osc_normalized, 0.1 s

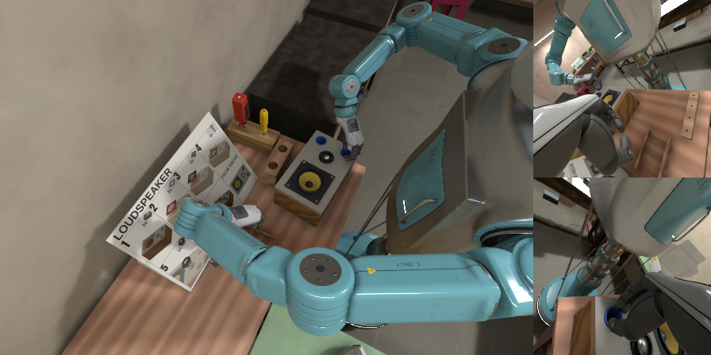R 285 -187 937, 0 0 -100, -58 82 0, 20, tips 16 30 123, 21 63 125, 4 66 125. L 500 201 1004, 0 0 -100, 63 78 0, 5, tips 17 -33 107, 18 -61 108, 6 -44 74. Base. Camera 378 436 1734, 15 -48 -87, -95 -30 0

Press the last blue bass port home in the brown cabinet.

[0.004, 0.000, -0.021, 0.000, 0.000, 0.000, 0.54, 0.000, 0.000, 0.000, 0.000, 0.000, 0.000, 0.000, 0.000, 0.000, 0.000, 0.000, 0.000, 0.000, 0.000, 0.000, 0.91, 0.000, 0.000, 0.000, 0.000, 0.000, 0.000, 0.000, 0.000, 0.000, 0.000, 0.000, 0.000]
